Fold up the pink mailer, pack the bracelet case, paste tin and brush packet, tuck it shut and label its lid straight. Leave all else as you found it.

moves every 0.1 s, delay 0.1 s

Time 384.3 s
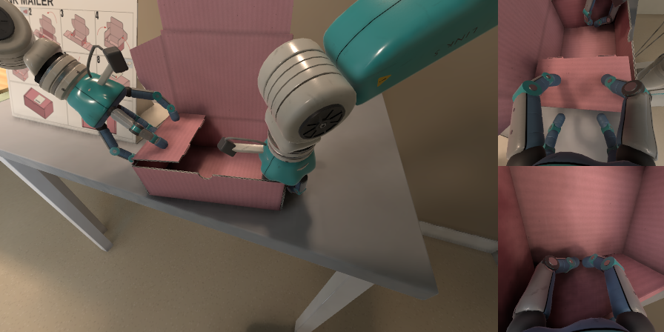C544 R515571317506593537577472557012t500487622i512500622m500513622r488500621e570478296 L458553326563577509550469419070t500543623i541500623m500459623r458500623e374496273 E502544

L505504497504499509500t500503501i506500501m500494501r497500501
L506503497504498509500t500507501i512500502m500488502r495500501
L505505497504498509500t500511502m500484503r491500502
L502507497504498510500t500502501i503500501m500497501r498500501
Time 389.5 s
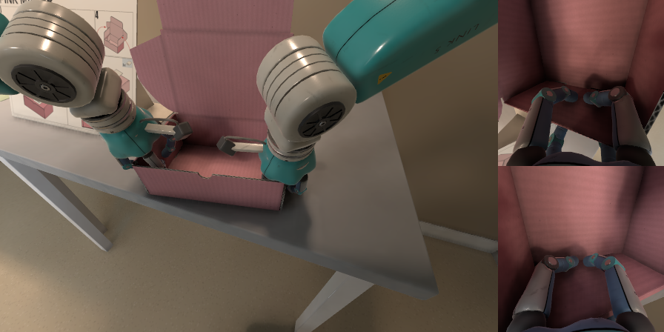C544 R515568316507593537578472556016t500485622i514500623m500514623r486500621e570476297 L455564322505593537561527425012t500514616i515500618m500489617r489500616e385498282 E502544

R500465499t500489500i512500500m500513500r487500501 L501501499
R500462499t500489500i513500500m500511500
R497462501500499502500t500503501i497500501m500496501r501500502e507472500 Le501501500
R487463510497497514500t500504501i497500501m500496501r502500502
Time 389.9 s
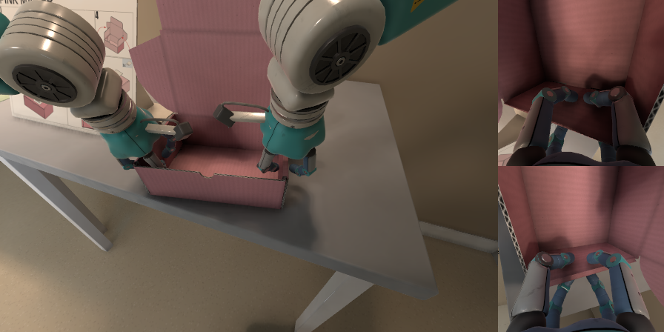C544 R514554316506592538578472556036t500475623i525500623m500524623r476500622e573465297 L456564322505593537561527425012t500514617i515500618m500489617r489500616e386498282 E502544

R475464520494496527500m500495500r503500501
R467474524495498535500t500506500i494500500m500493500r505500500
R461485525496501538500i494500500m500494500r506500500
R458493524497502540500t500506500i494500500m500494500
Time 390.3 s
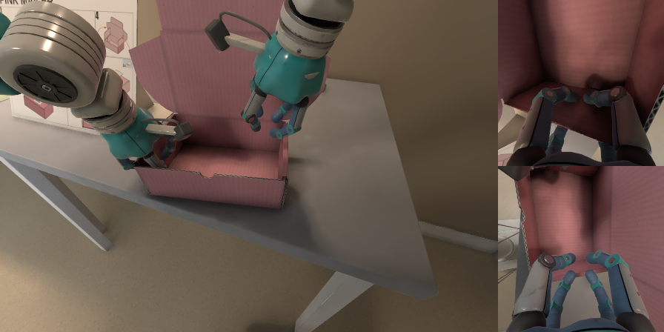C544 R502541325468589532580508560021t500482624i518500624m500517624r480500624e586468295 L456564322505593537561527425012t500514617i515500618m500489617r489500616e385498282 E502544

R456497523497502540500t500506499i493500499m500493499r506500499e506545494
R453501521496501538500t500506499i493500499m500493499r506500499e490543496
R450504520496500534500t500505500i494500500m500494500r506500500e473530500
R458506514498500523500t500504500i494500500m500494500r505500500e464506505
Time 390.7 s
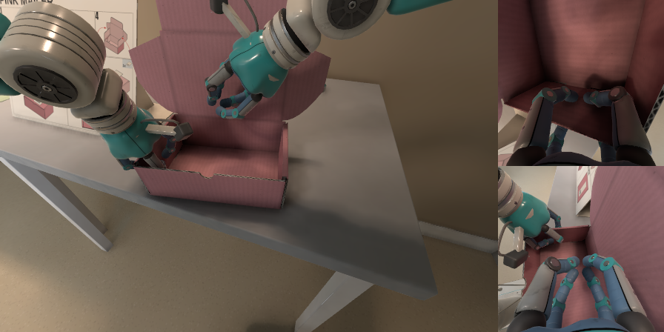C544 R482540334425560528563553556007t500490623i511500623m500510623r487500623e582484294 L456564322505593537561527425012t500514617i515500618m500489617r489500616e385498282 E502544

R469505510501500512500t500504500i494500500m500494500r505500500e454478510
R475505508502499506500t500505500i493500499r506500500e455474507
R477504508502499505500t500505500i494500499r506500500
R474507507501498505500t500504499i496500498m500496498
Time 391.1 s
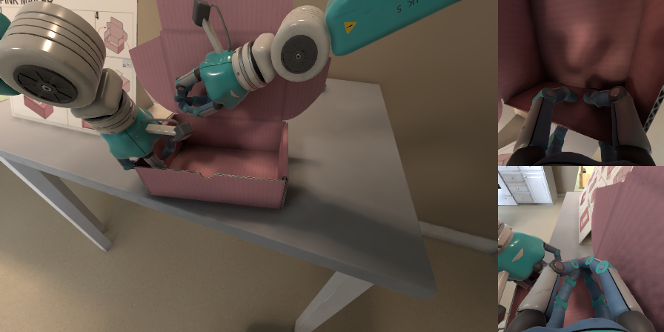C544 R468542339415545528552563558000t500493624i508500625m500507625r491500624e564477297 L456564322505593537561527425012t500514617i515500618m500489617r489500616e386498282 E502544

R467509509502498506500t500506497i489500495m500490495r508500496
R465511508502498505500m500491495r508500495
R477515504501499503500m500491495r509500495
R490516502m500491495
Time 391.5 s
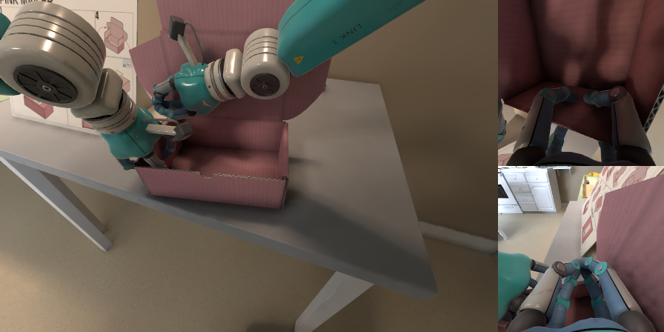C544 R455546342411537526545565561000t500494624i507500625m500506625r492500624e546483292 L456564322505593537561527425012t500514617i515500618m500489617r489500616e386498282 E502544

R498514500r508500496
R499509500
Ri490500495
Rr507500496
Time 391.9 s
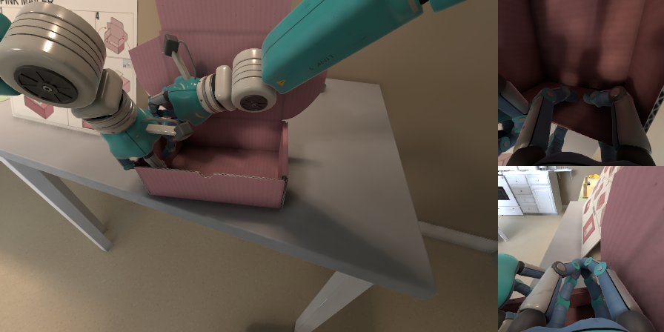C544 R453550343410536526544566561000t500494624i507500625m500506625r493500624e543487291 L455564323505593538561527426012t500514617i515500618m500489617r489500616e385498283 E502544

Rt500505497i491500495m500492496
hold
R501507500501500500500r506500496 L500503499t500496499i483500490m500512493r509500495
R501510500m500492495 L500505499t500498500i486500493m500509495r506500497
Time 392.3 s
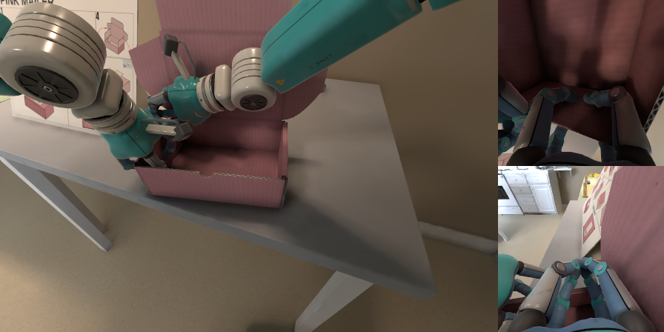C544 R453550343411537526545566560000t500494624i507500625m500506625r493500624e543486291 L456564323505593537561527426012t500514617i515500618m500489617r489500616e385498282 E502544

R501511500 L500508499t500500501i489500494m500507496r504500498
Rt500505497m500493495 L500511500t500501500i490500495m500505497r502500499
R500511500m500493496r505500496 L500513500t500501501i491500496m500504498r501500500
Rt500504497i492500495 Lt500501500i492500496
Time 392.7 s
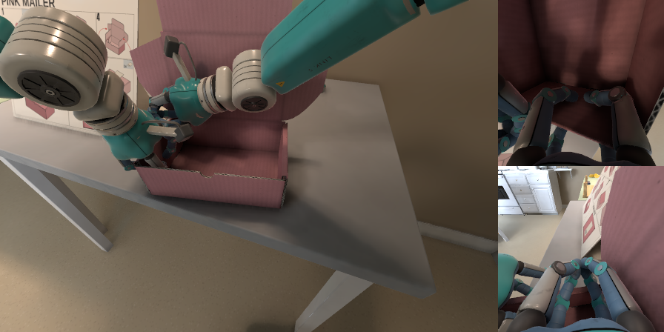C544 R453551343411537526545566561000t500494624i507500625m500506624r493500624e543487291 L456566323505592538561527426014t500516618i515500618m500488617r488500616e386500282 E502544

Rm500494496 Lt500501501i494500497m500504499r501500500
Rr504500497 Lm500503499
Li495500498r501500500
Lr500500501
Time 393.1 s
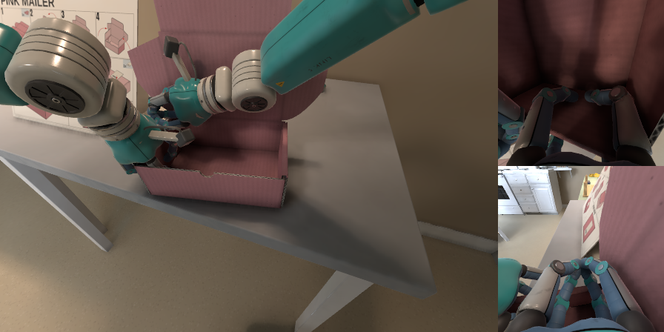C544 R453551343411537525545566561000t500493623i508500624m500506624r493500623e543487291 L456567323505593538561527426016t500517619i515500618m500487617r488500617e386500282 E502544

Ri492500496 Lt500501500
R500510500m500495497r503500497 Lt500503501i498500500m500499501r497500502
R500512500t500504498i493500496 Lt500505502i501500501m500497502r495500502
R500513500 Lt500506502i502500501m500495502r493500502
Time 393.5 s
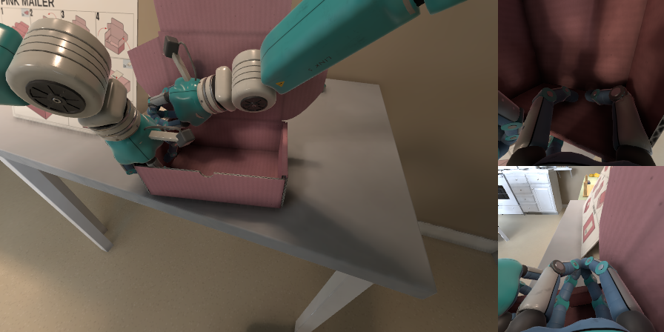C544 R453551343411537525544566561000t500493623i508500624m500506624r493500623e542487291 L456567323505593537561527426018t500518619i515500619m500487618r486500618e386500282 E502544

Rm500496496r502500497 Lt500499501i498500500m500501501r499500501
Rt500503497 L499502500t500498501i498500501m500501501r500500501
Li498500501m500501501r501500501
Ri493500496m500497497 Lm500501501
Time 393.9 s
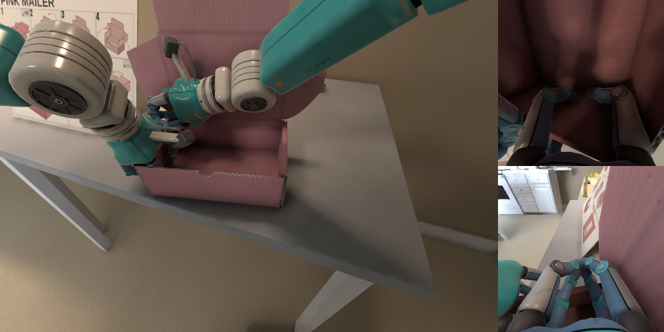C544 R453551344411537525545566560000t500493623i508500624m500505623r494500622e542487291 L456568323505593537561526425021t500519621i515500620m500485620r483500620e386500282 E502544

Rt500503498r501500498 Lt500499500i498500500r501500500
Lm500502500
Rm500498498r500500498 Lt500499500r501500500
Ri494500496
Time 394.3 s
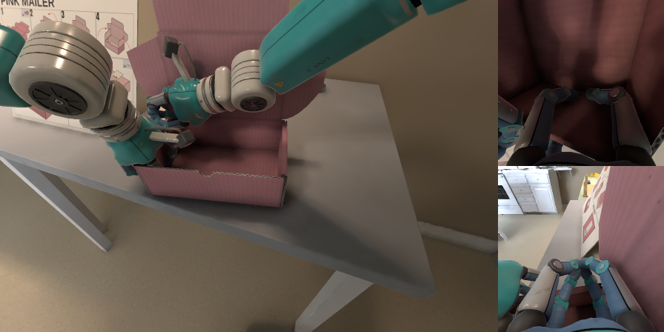C544 R453551344411537525545566561000t500493622i508500624m500505622r494500622e542487291 L455568323505593537561526426019t500518621i515500621m500486621r483500620e386500282 E502544

Li497500500
R501513499i494500497 Lt500499500
R501511499 L500500500r501500500
R501506499t500502498i494500497 L500499500
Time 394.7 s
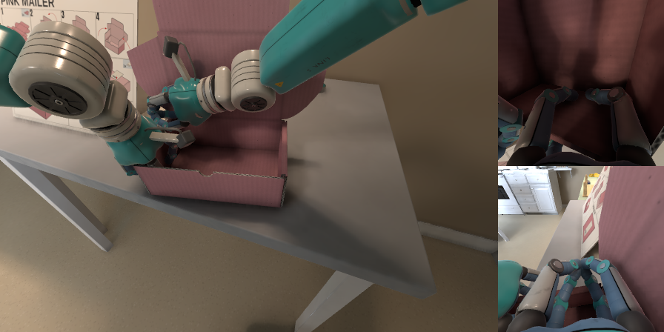C544 R453551344411537525545566561000t500493622i508500623m500506622r494500622e542487291 L456568323505593537561526426018t500518621i515500621m500486621r484500620e386500282 E502544

R501501499 L499498500i498500499m500501500
R501495498m500497498 Lt500502501i502500500m500498501r498500501
R500492498t500502499 Lt500505502i506500501m500493502r494500502
R500493499 Lt500506502i508500502m500491503r493500503
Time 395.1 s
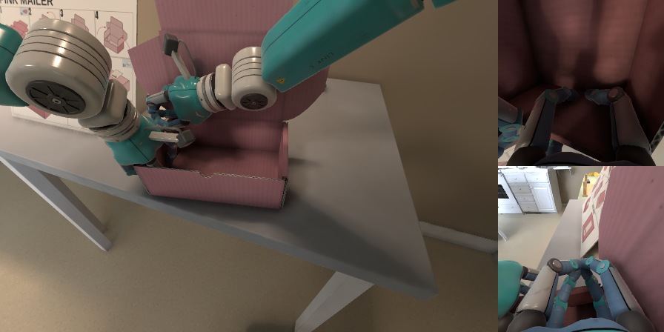C544 R453550343411537526545566561001t500493621i508500623m500507622r491500622e545485291 L456567322505593537561526425019t500518622i515500621m500485621r484500621e386500282 E502544

Rr503500499 Li508500502m500493502r494500502
Rt500498501i500500501m500503501r496500501 Lt500503501i505500501
Ri500500501 Lt500502500i502500500
Ri499500500r497500501 Lt500502500
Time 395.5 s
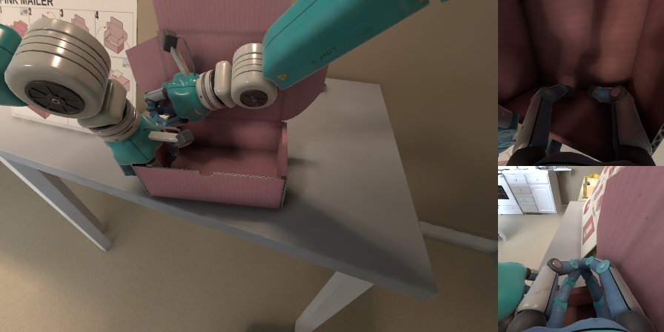C544 R453549343411537526545566561003t500492622i509500624m500508623r490500622e545485292 L456567322505593537561526425032t500523623i523500623m500478623r477500623e386500282 E502544

Ri499500499
Rt500501501
Rt500500501i499500499m500503500r499500500
Rt500501499i497500497m500501498r502500498 Lt500499500
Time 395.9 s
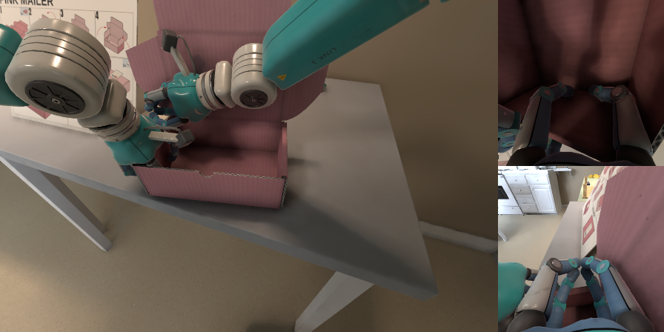C544 R453549343411537526545566561004t500491623i509500624m500509623r488500623e545485292 L456567322505593537561526425034t500525623i523500623m500477623r477500623e386500282 E502544

R501498500t500503497i494500495m500498497r505500497
R506492499i494500496
R514485497500500499500t500501499i497500498m500501500r502500500 L500498499t500499500
R525482494500500497500r501500500
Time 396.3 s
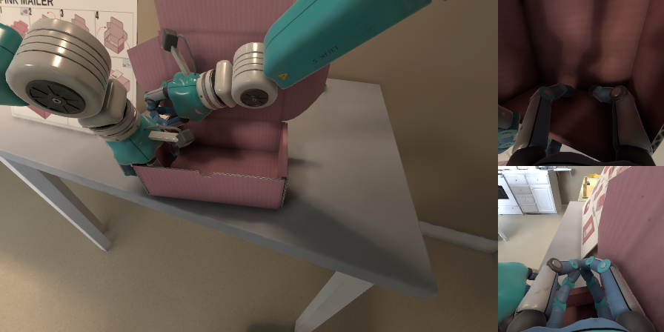C544 R455547342411537526545566560002t500492621i507500622m500508621r491500621e549482293 L456567322505593537561526425033t500524623i523500623m500477623r477500623e386500282 E502544

R534484490499500494500r501500500
R540487486499500492500
R543487484499500491500 Lt500502500i503500500m500497500r497500500
R537488482499499489500t500497501i502500500m500504501r497500501e553502497 Lt500506500i506500500m500494500r494500500
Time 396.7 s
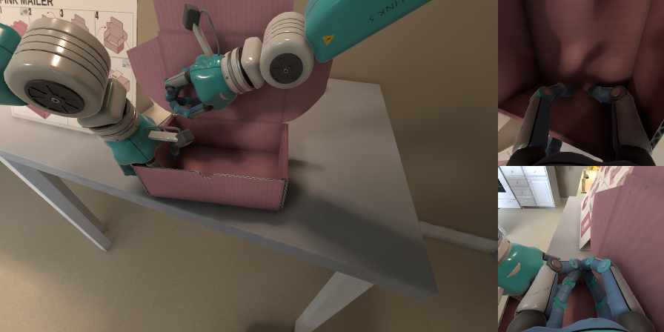C544 R470542338415546527552562559004t500492622i507500622m500509621r491500621e571474297 L456567322505593537561526425032t500523623i523500623m500477623r477500623e386500282 E502544

R527489482500498488500t500487502i513500502m500514503r489500502e545514493 Lt500507500
R522489483501499487500t500480501i523500501m500521502r482500502e535512492 Lt500504500
R524489483501499486500t500482500i522500501m500519501r483500501e525496495 L500496499
R531487478501499482500t500489500i514500500m500512500e519475498 L500486499
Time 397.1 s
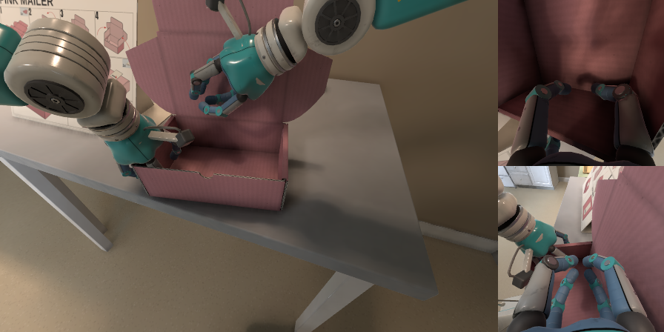C544 R483538332425561526562551560032t500478623i521500623m500523623r480500623e587477294 L456567322505593537561526425044t500529623i528500623m500472623r472500623e386500282 E502544

R537485473501498477500t500496500m500505500e517462498 L500473500
R540484471501498475500e513456498 L501461500
R543486472500498477500i501500500e513458494 L500454500
R551491480500498486500i499500500m500499500e527471487 L497453497
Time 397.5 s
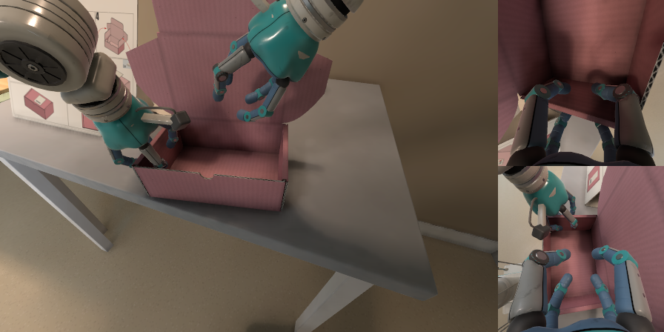C544 R499532321447581525573528562046t500471623i530500623m500530623r471500623e594460292 L456555323505593537561526425044t500529623i529500623m500471623r471500623e384492284 E502544

R558496487e543483478 L493454492
R562497491500499499500 L487457485
R562498491 L485463479498499500500
R561498490500499500500 L495472475490496500500
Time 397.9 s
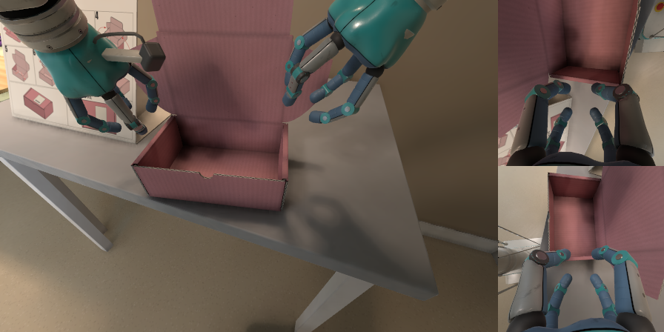C544 R524530315454585525574522563046t500471623i530500623m500530623r471500623e614454280 L451536318505593537561527425044t500529623i529500623m500471623r471500623e377481282 E502544

R561498491500499500500i499500500m500499500 L508480475484493501500e512487512
R562498492 L514486480484493502500e516492515
R562497492500499499500 L511490486487495502500e514495512
R560497491 L505495491
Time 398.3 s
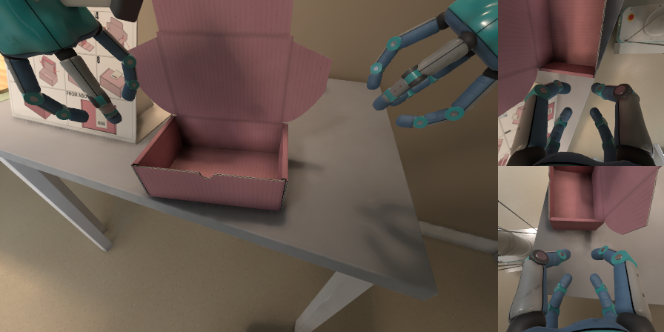C544 R551530311454585524574522564045t500471623i529500623m500529623r471500623e631450261 L454529308501598518567512427044t500529623i529500623m500471623r471500623e383477287 E502544

R558497491501499499500 L501498496498499500500
R556497490501499499500
R553497487500498498500
R550497483500498497500
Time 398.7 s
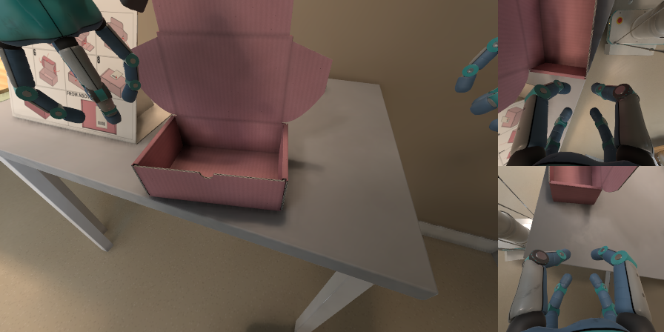C544 R577529307454586524573521565045t500471623i529500623m500529623r471500623e641449241 L455528307500599514568510427044t500529623i529500623m500471623r471500623e383477287 E502544

R547498479500499496500
R545498474499499495500
R543498469499499493500
R540498465499500492500
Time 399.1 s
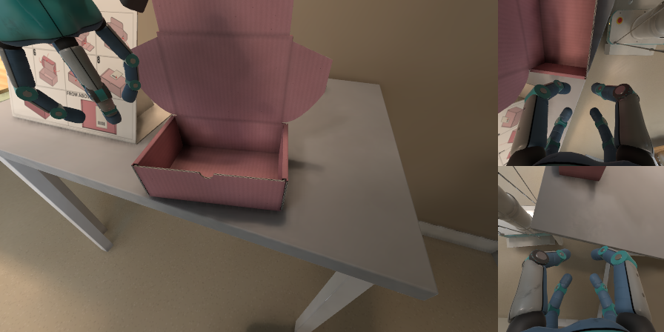C544 R597528297459589523573517566045t500471623i529500623m500529623r471500623e643447224 L455528307501599514568510427044t500529623i529500623m500471623r471500623e383477287 E502544

R536498462499500491500
R533499459498499491500
R530499457498499490500e492494456
R529499455498500490500e489495455
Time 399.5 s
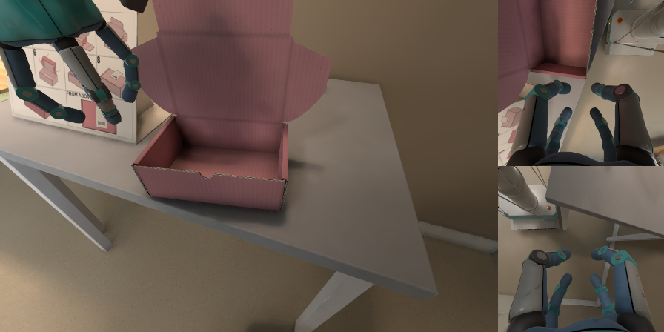C544 R613528280471593521575508566045t500471623i529500623m500529623r471500623e641443205 L454528307500599514568510427044t500529623i529500623m500471623r471500623e383477287 E502544

R528498455498500490500e486494456
R528499455497500489500e483492459
R528499456497500489500
R528499456498500490500
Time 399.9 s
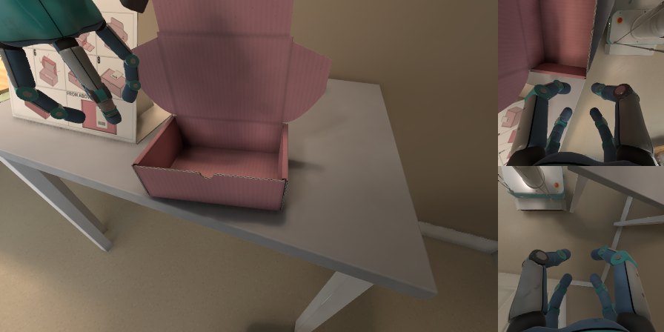C544 R625528261486597518575499566045t500471623i529500623m500529623r471500623e634440187 L454528307500599514568510427044t500529623i529500623m500471623r471500623e383477287 E502544

R526499457498500490500
R523499463498500491500
R517499472498499494500
R509499486499500497500
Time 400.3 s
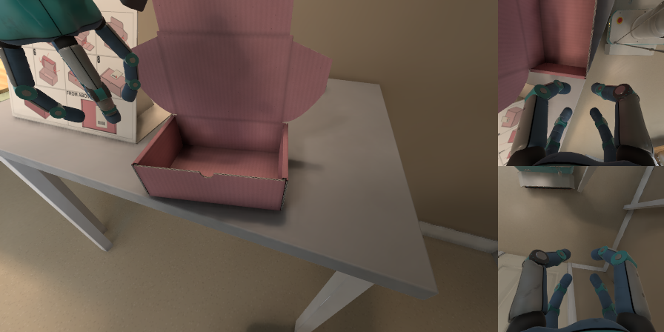C544 R636528244499599515574490566045t500471623i529500623m500529623r471500623e625436176 L455528307500599514568510427044t500529623i529500623m500471623r471500623e383477288 E502544

R503499496
hold
hold
hold
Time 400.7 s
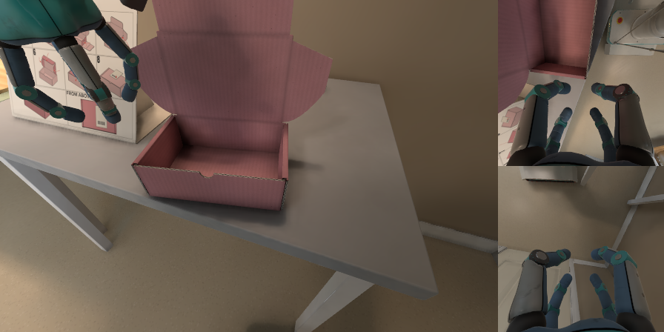C544 R638528241501599514574490566045t500471623i529500623m500529623r471500623e624435175 L455528307500599514568510427044t500529623i529500623m500471623r471500623e383477287 E502544

hold
L500499500
R499498499 L500500500
hold
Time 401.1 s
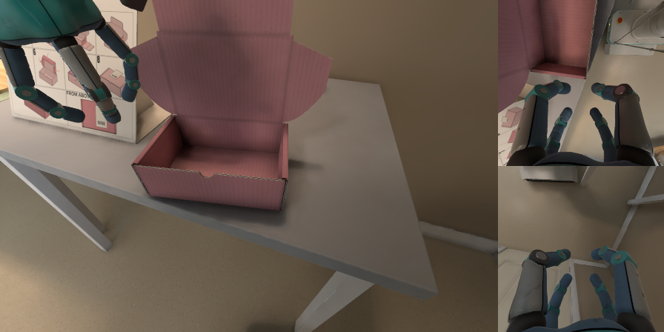C544 R638528242501599514574490566045t500471623i529500623m500529623r471500623e624435175 L454528307500599514568510427044t500529623i529500623m500471623r471500623e383477287 E502544

R500499499
hold
hold
B495500505
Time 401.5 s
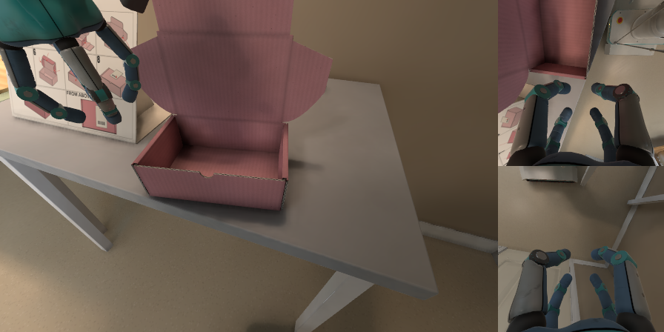C544 R638528241501599514574490566045t500471623i529500623m500529623r471500623e624435175 L455528307500599514568510427044t500529623i529500623m500471623r471500623e383477287 E502544

B483500517
B468499534
R500498495 B456499547
R500498497 L499497496 B448500555
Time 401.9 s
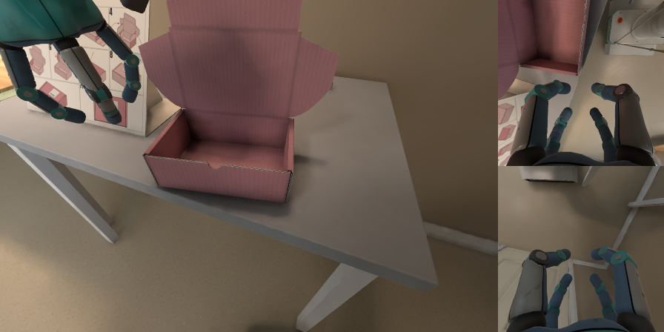C544 R638528241501599514574490566045t500471623i529500623m500529623r471500623e625435173 L454528307500599514568510427044t500529623i529500623m500471623r471500623e382477282 E502544

R500499501500499500500 B447501560
B452501561
B463501554
B477501541
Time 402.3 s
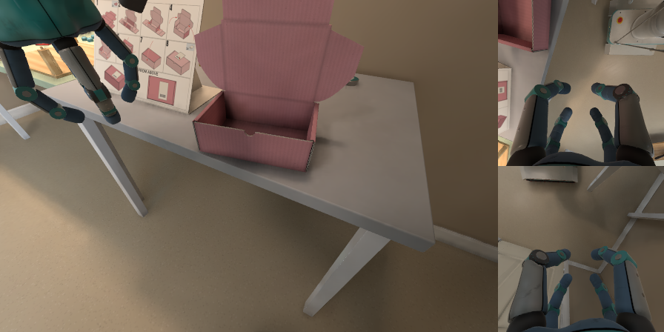C544 R638528242501599514574490567045t500471623i529500623m500529623r471500623e625435176 L454528307501599514568510427044t500529623i529500623m500471623r471500623e382477285 E502544

B493501527
R500499502 B508501521
L501500502 B522500523
B533500529
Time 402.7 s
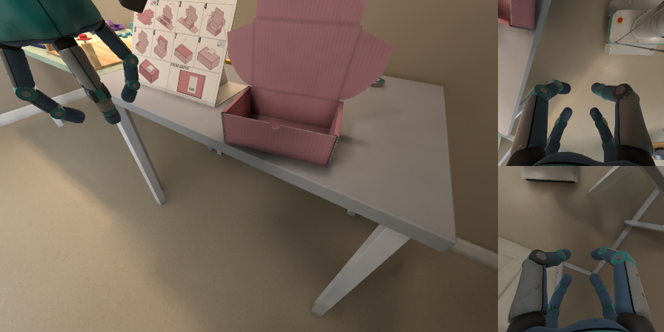C544 R638528242501599515574490567045t500471623i529500623m500529623r471500623e625435179 L454528307501599514568510427044t500529623i529500623m500471623r471500623e382477288 E502544

B543500538
B552500549
B560501557
R499499502 B564502564
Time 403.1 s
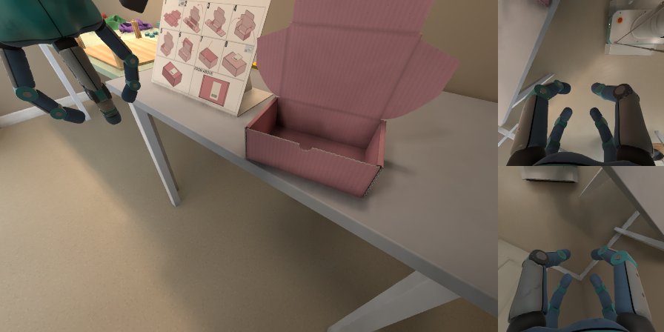C544 R638528242501599514574490567045t500471623i529500623m500529623r471500623e625435182 L454528307500599514568510427044t500529623i529500623m500471623r471500623e381477289 E502544

L499500501 B565502567
R500499500 B564504565
B561505557
B556506547
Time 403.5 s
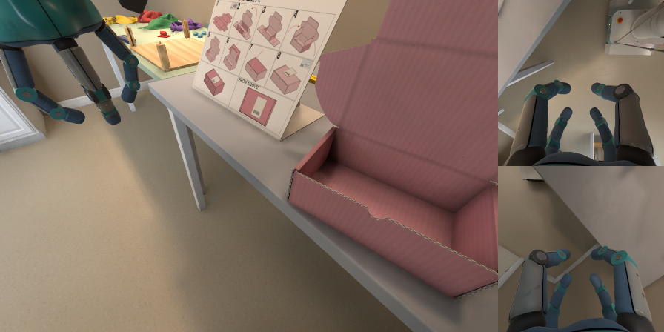C544 R637528242501599514573490567045t500471623i529500623m500529623r471500623e625435182 L454528307500599514568510427044t500529623i529500623m500471623r471500623e381477288 E502544

B548506534
R500499498 B538507520
R500499496 B527508505
L501497498 B515509492
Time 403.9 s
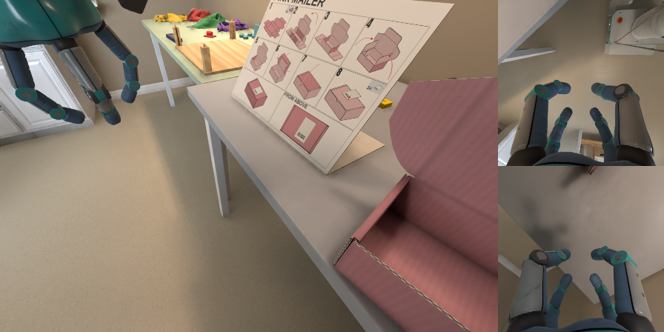C544 R638528242501599514574490567045t500471623i529500623m500529623r471500623e625435176 L454529307501599514568510427044t500529623i529500623m500471623r471500623e383477287 E502544

L501497497
hold
hold
hold
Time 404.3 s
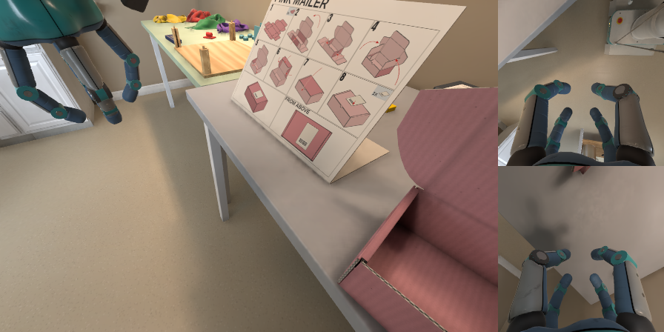C544 R638528241501599514574490567045t500471623i529500623m500529623r471500623e624435175 L455528307501599514568510427044t500529623i529500623m500471623r471500623e383477288 E502544

hold
hold
hold
hold
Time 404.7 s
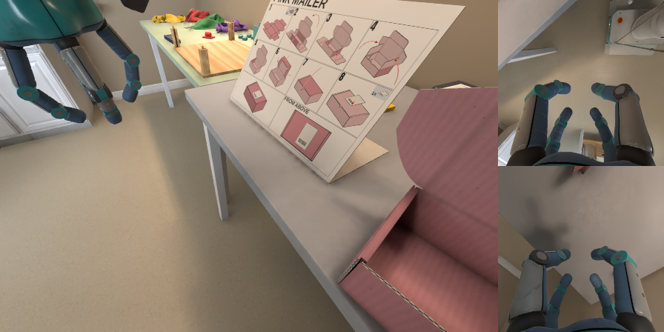C544 R638528241501599514574490567045t500471623i529500623m500529623r471500623e624435175 L455528307500599514568510427044t500529623i529500623m500471623r471500623e383477287 E502544

hold
B500500500 E498500
E484495
E457486
